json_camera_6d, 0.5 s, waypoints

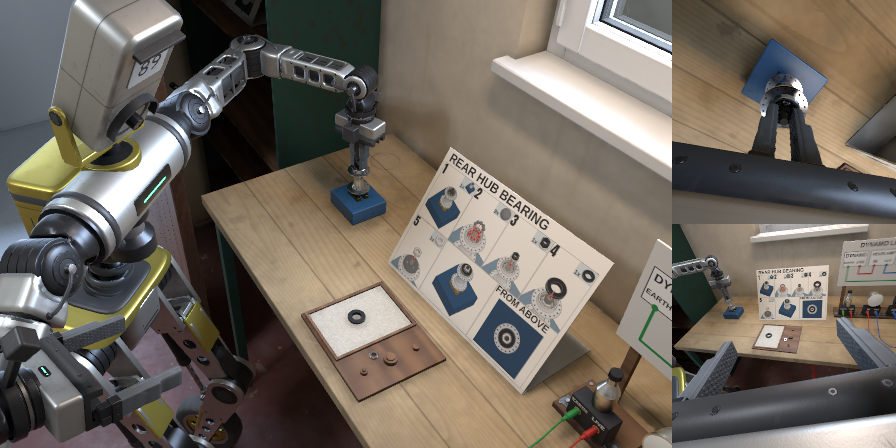R -221 144 720, 70 -24 68, 71 37 -60, 110. L 55 -149 1517, 0 76 65, 77 41 -48, 15. Base. Camera 1019, 0 -76 -65
{"right": {"position": [-0.221, 0.144, 0.720], "rotation": [0.111, -0.896, -0.431, 0.710, 0.374, -0.596], "gripper": 0.110}, "left": {"position": [0.055, -0.149, 1.517], "rotation": [0.635, -0.503, 0.586, 0.772, 0.411, -0.484], "gripper": 0.015}, "base": [0.000, 0.000, 0.000]}

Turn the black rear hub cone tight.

{"right": {"position": [-0.221, 0.143, 0.720], "rotation": [0.110, -0.896, -0.431, 0.710, 0.374, -0.596], "gripper": 0.110}, "left": {"position": [0.055, -0.150, 1.517], "rotation": [0.984, 0.116, -0.134, -0.177, 0.640, -0.748], "gripper": 0.012}, "base": [0.000, 0.000, 0.000]}
